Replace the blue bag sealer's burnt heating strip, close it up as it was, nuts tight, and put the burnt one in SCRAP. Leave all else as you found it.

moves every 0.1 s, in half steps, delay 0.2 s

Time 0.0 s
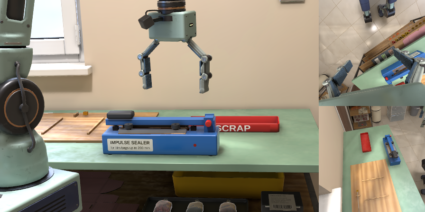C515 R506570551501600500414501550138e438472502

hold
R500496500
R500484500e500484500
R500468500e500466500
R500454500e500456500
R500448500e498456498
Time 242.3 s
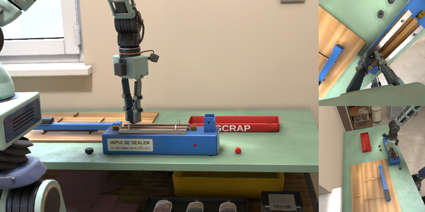C515 R475606638500600500571500429022e455473580

R500502498498594500500
R500502498498610500500
R500502498498612500500
R500502500498612500500
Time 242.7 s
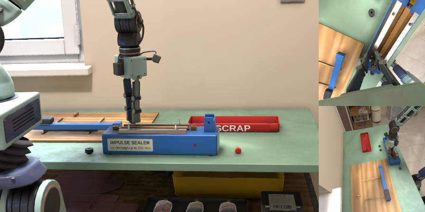C515 R475606638500600501534500406022e450471584

R500502500498612500500
R500502500498612502500
R500502500496612502500
R500502502496612500500
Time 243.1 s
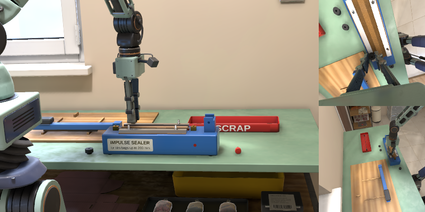C515 R475606638500600501452501412022e444469590

R500502502496612500500
R500502502498612500500
R500502502498612500500
R500502502498612500500
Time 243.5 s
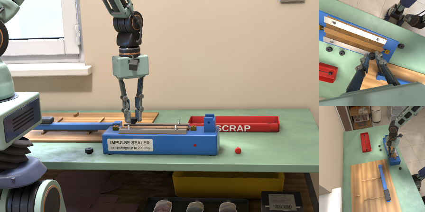C515 R475606638500600500403500477022e438468596

R502502502498610500500
R502502502498610500500
R502502502498612500500
R502502502498612500500
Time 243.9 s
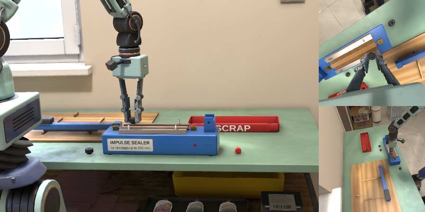C515 R474606638500600500417500556022e432469602

R502502502498612500500
R502502500498612500500
R504502500498612498500
R504502500498612498500
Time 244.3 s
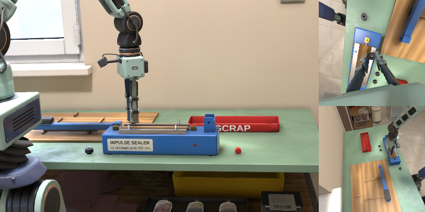C515 R474606638499600500487499599022e426470608

R504502500496610500500
R504502500496610500500
R504504500496612500500
R504504498498612500500e463524536
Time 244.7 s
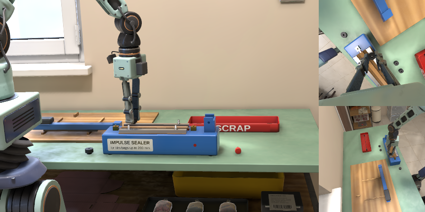C515 R474606638499600501565500576022e420472614

R502502498496606500500
R502502498496572500500
R502502498498526500510
R502502498500466498508
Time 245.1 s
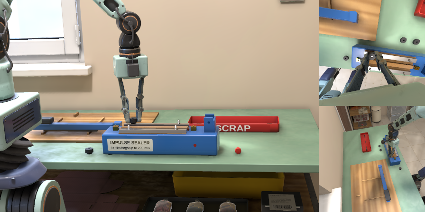C515 R474606638500600501600500508022e413476620

R502502498500414498500
R500502500500392500500
R500500500500386500500
R500500500500388500500
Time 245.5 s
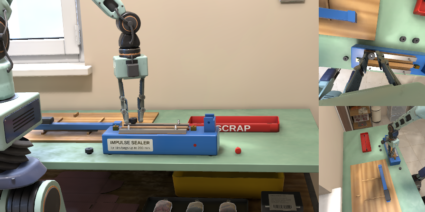C515 R475606638500600500591500542030e417474616

R498498500500388500500
R500500500500388500500
R500500500502388502500
R500500500502388502500
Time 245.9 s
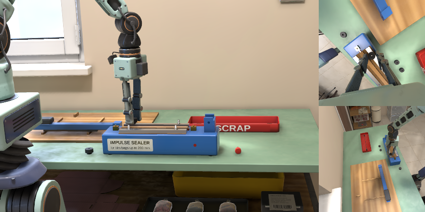C515 R475606638501600500530500595030e423471611

R500498500502388500500
R498498500500388500500
R500500500500388500500
R500500500502388500500
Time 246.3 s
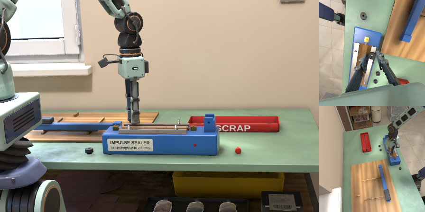C515 R475606638500600500449500586030e429469604

R500500500502390500500
R500500500500388500500
R500500500500388500500
R500500500502390502500
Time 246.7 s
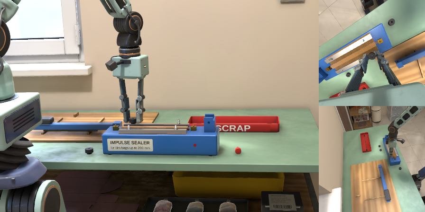C515 R475606638500600500402500519030e436469599

R500500500502388502500
R500500500502388500500
R500500500502390500500
R500500498500390500500
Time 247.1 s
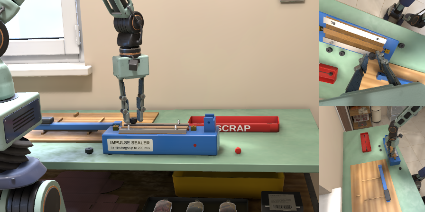C515 R475606638500600500420500440030e442469592

R500500500500388500500
R500500500502388500500
R500500500502390500500
R500500500502390500500
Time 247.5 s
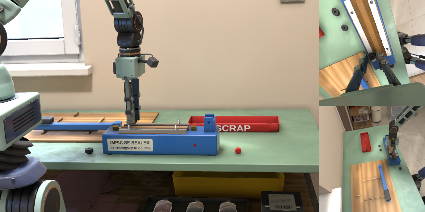C515 R475606638500600500490500400030e448471587

R500500500500394500500
R500500500500430500500
R500500500502466500486
R500502500500488500500
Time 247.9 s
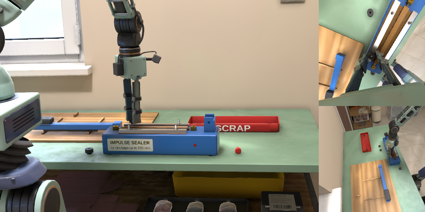C515 R475606638500600500563500422030e454473582

R500502500500494500500
hold
hold
hold
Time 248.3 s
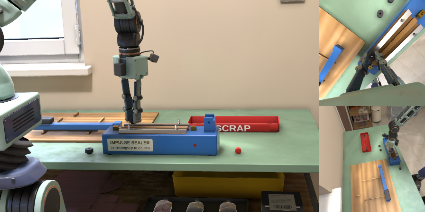C515 R475607638500600500571500429023e454473581

R500500498500502500492
hold
hold
R500502498500546500500
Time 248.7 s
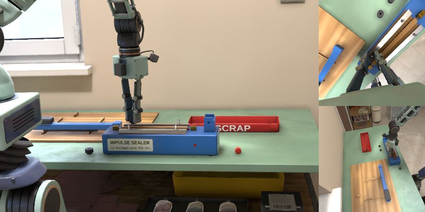C515 R475607638500600500570500429022e454473581

R500502498500592500500
R500502498498610500500
R500502498498612502500
R500502500498612500500
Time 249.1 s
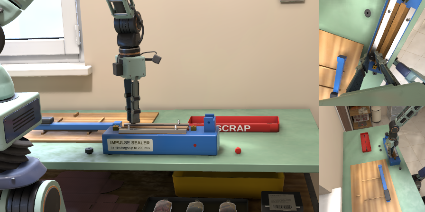C515 R475606638500600500524500403022e450471585

R500502500498612500500
R500502500498612500500
R500502500498612500500
R500502500496612500500
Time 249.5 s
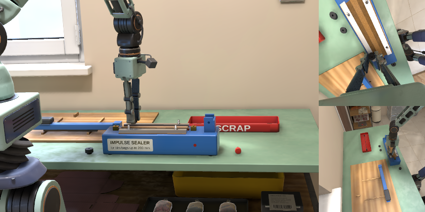C515 R475606638500600501443501418022e444469590

R500502502496612502500
R500502502498612502500
R500502502498612500500
R500502502498612500500
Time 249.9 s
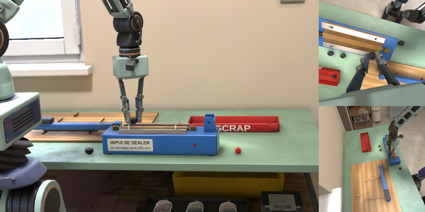C515 R475606638500600500401500486022e438469596

R502502502498612500500
R502502502498612500500
R502502502498612500500
R502502502498612500500
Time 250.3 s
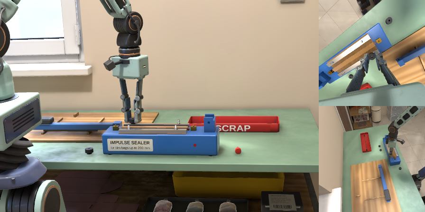C515 R474606638500600500424500565022e432469602

R502502502498614500500
R502502500498612498500
R502502500498612498500
R504502500498612500500
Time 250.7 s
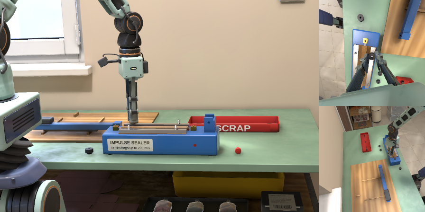C515 R474606638500600501497499600022e425470608

R504502500496612500500
R504502500496612500500
R502504500496612498500
R502504498498614500500
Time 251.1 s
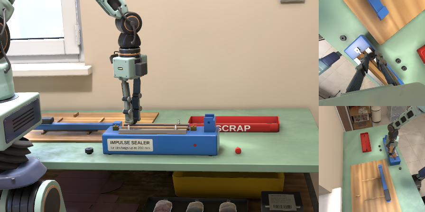C515 R474606638499600501572500569022e419473614

R502504498498606500500
R502502498498572500500
R502502498498528500510
R502502498498466500508
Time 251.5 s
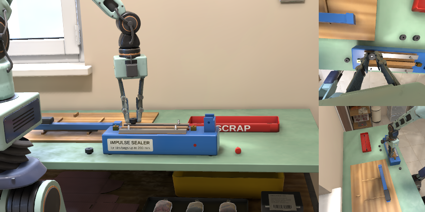C515 R474606638500600501600500505022e414476619

R502502500498414500500
R500500502500390500500
R498500500502388500500
R498500498502386500500
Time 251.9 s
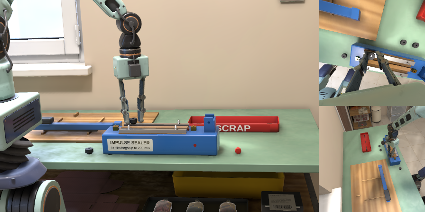C515 R475607638500600500586500551030e417474616

R500500500500388500500
R500500502500388500500
R500498500502388500500
R500498498502388500500
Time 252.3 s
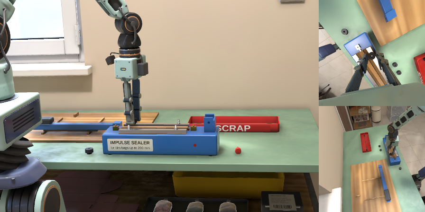C515 R475607638500600500520500598030e424471610

R500500500500386500500
R500500502500388500500
R500500500500390502500
R500500498502388502500
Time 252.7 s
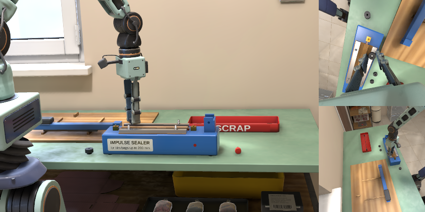C515 R475607638500600500440500580030e430469604

R500500500502390500500
R500500500502388500500
R500500500500388500500
R500500500500390500500
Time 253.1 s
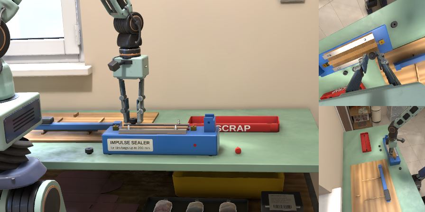C515 R475607638500600500400500509030e436469598

R498500500502388500500
R500500500502390500500
R500500500500390500500
R500500500500390500500
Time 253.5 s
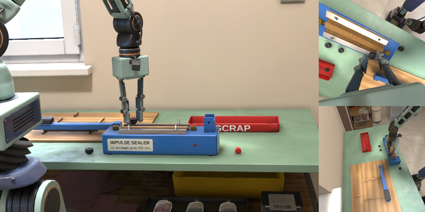C515 R475607638500600500426500432030e442469592

R500500500502390502500
R500500498502388502500
R500498500502388500500
R500500500502388500500e522510478
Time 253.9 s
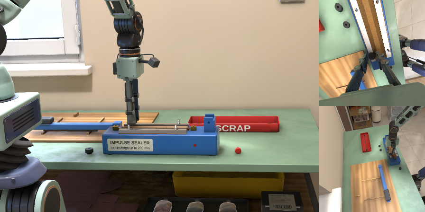C515 R475607638500600500500500400030e449471586

R500500500500396500500
R500500500500430500500
R500500500500468500482
R500502500500486500500
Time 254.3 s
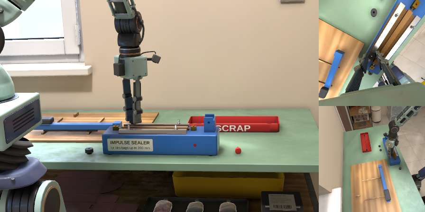C515 R475607638500600500565500424030e453473582

R500502500
hold
R500502498500500500500
hold
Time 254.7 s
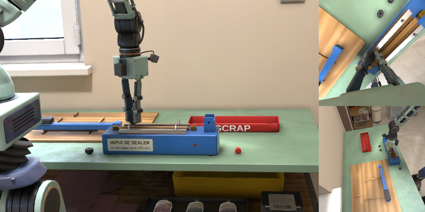C515 R475607638500600500570500429022e454473582

hold
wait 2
R500502498500546500500
R500502498500590500500
R500502498500608500500
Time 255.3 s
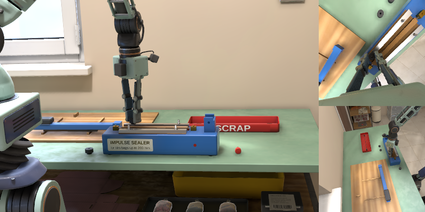C515 R475607638500600500568500427022e453473582

R500502498498608500500
R500502500498610500500
R500502500498608500500
R500502500498608500500
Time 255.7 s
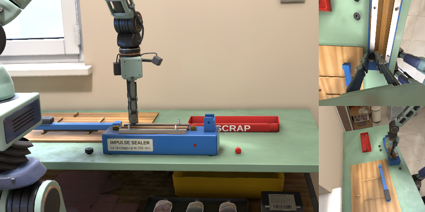C515 R475607638500600500495500400022e447470588

R500502500498608500500
R500502500498608500500
R500502502498608502500
R500502502498610502500
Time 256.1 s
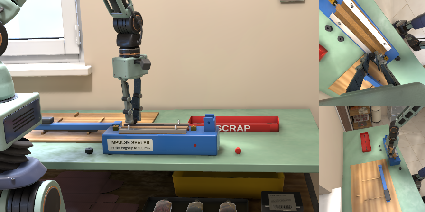C515 R475607638500600501425501434022e441469593

R500502502498608502500
R500502502498608500500
R502504502498608500500
R502504502498608502500
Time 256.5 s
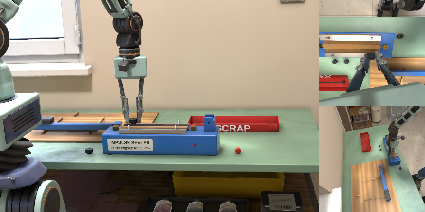C515 R475607638500600501401500510022e435468599

R502504502498610502500
R502504502498608500500
R502504502498608500500
R502504500498608500500
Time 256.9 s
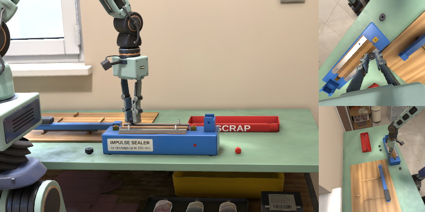C515 R474606638500600500439499579022e429469605

R502504500498604500500
R502504500498572498500
R502504500498534498500
R502504500498514500500
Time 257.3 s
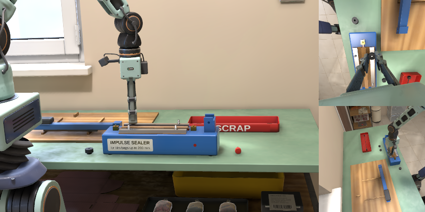C515 R474606638500600501508499600022e424471610

R502504500500506500500
hold
hold
R502504500500502500511
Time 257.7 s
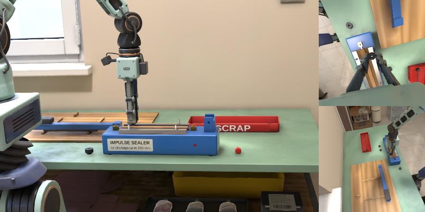C515 R474606638500600500517500599022e423471610

hold
R502502500
hold
R500496500
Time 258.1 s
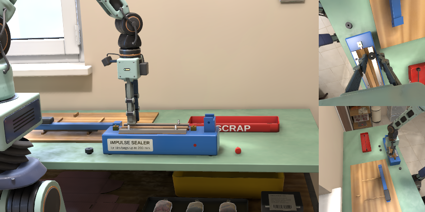C515 R475607638500600500518500598033e424471610

R500480500
R504462502500496500500
R527446509500472500500
R556446519500448500500
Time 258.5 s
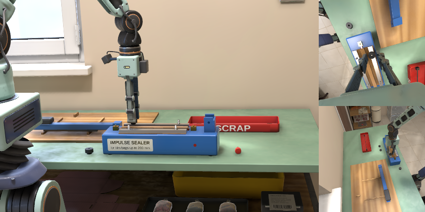C515 R475603638500600500517500599033e422469609

R583476524500436500500
R593514527500434500500
R593544529502432500500
R587560526502434500500
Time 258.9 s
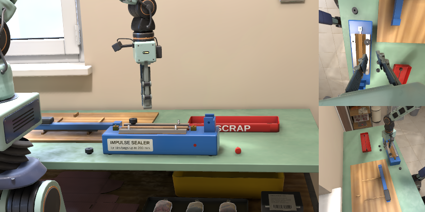C515 R491597643500600499474501596033e432473608

R577574523502434500500
R562580520502438500500
R544576514504446498500
R523560508504460498500
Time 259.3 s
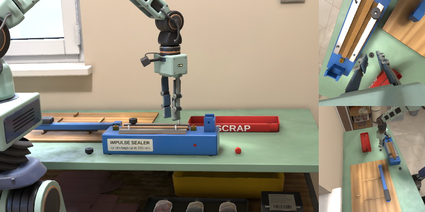C515 R507612648499600499431500573033e449491610

R506536503502478498500
hold
hold
hold
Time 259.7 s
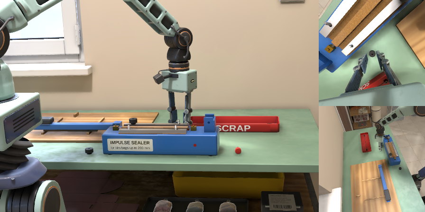C515 R510621649500600500419500558033e453497610

R498504500
R498510500
R498522500
R500530500
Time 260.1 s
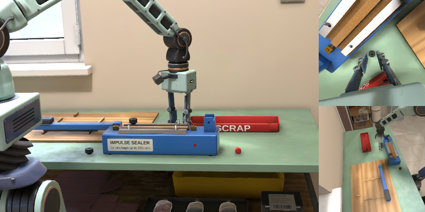C515 R510621649500600500419500559033e453497610

R500526500
R500510502500500500483
R500502500
R500500500500498500500
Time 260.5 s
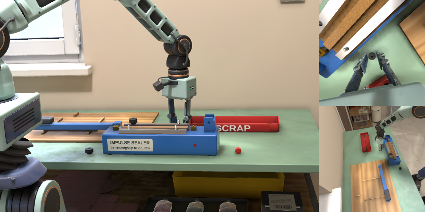C515 R510626649500600500419500559032e454500611

hold
hold
R500488500500500500491
R500474498500494500500
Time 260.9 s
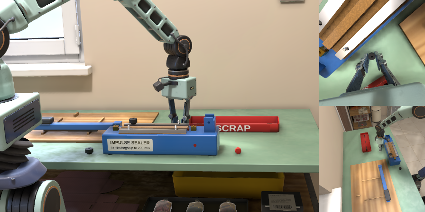C515 R510626649500600500418500558022e454500611

R499450494502458500500
R499430488502420500500
R499420474500400500500
R496426462500396500500
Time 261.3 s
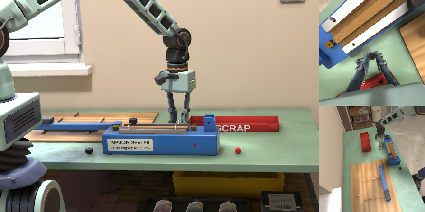C515 R510616648500600501405500531022e453493606

R493436452500398500500
R492444442500398500500
R494456434500396500500
R493468426500398502500
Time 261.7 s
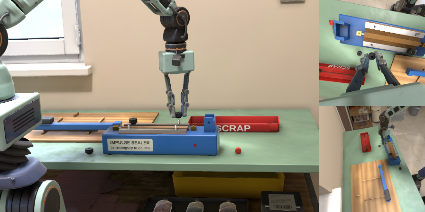C515 R509602638501600500410501456022e453480593

R492484422500396502500
R491500425500400500500
R493520446500418500500
R497530468500438500500
